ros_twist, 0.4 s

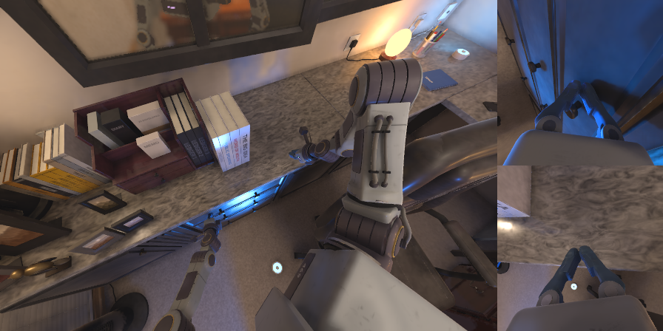R 279 -445 898, 56 -10 -82, -18 -98 0, 0. L 427 -36 663, 60 -40 -69, 57 -39 72, 0. Base. Head -51 64. Camera 199 -48 1505, 28 -34 -90, -77 -64 0

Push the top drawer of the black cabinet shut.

right_twist: {linear: {x: -0.001, y: 0.000, z: 0.000}, angular: {x: 0.00, y: 0.00, z: 0.00}}
right_gripper: {position: 0.040}
left_twist: {linear: {x: -0.061, y: 0.028, z: 0.026}, angular: {x: 0.00, y: 0.00, z: 0.00}}
left_gripper: {position: 0.018}
cmd_vel: {linear: {x: 0.000, y: 0.000}, angular: {z: 0.000}}
head: {pan: 0.00, tilt: 0.00}
